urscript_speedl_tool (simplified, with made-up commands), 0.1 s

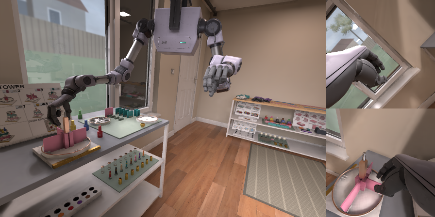R -455 270 673, 27 93 -24, -53 -6 -85, 19, tips 15 30 124, 22 64 126, 5 64 126, -11 40 66, -27 38 59. L 175 57 550, -27 82 -51, 62 55 56, 16, tips 15 -31 125, 22 -62 125, 5 -62 125, -11 -40 66, -27 -38 60. Base. Camera 390, 2 24 97, 100 -8 0

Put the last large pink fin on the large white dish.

right: speedl(in_tool([-0.095, -0.178, -0.048, -0.10, -0.15, 0.64]), a=5)
right: rq_move(205)
right: set_thumb([0.000, 0.000, 0.000])
right: set_index([0.000, 0.000, 0.000])
right: set_middle([0.000, 0.000, 0.000])
right: set_ring([0.000, 0.000, 0.000])
right: set_little([0.000, 0.000, 0.000])
left: speedl(in_tool([0.000, 0.000, 0.000, 0.00, 0.00, 0.00]), a=5)
left: rq_move(214)
left: set_thumb([0.000, 0.000, 0.000])
left: set_index([0.000, 0.000, 0.000])
left: set_middle([0.000, 0.000, 0.000])
left: set_ring([0.000, 0.000, 0.000])
left: set_little([0.000, 0.000, 0.000])
set_base([0.000, 0.000, 0.00])
